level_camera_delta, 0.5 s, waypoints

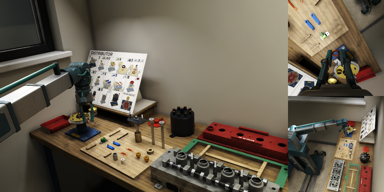R -295 460 1020, 0 100 0, -97 0 -24, 22. Base. Camera 587, -3 34 94, 100 8 0

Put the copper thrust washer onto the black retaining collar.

R432495597500419500491
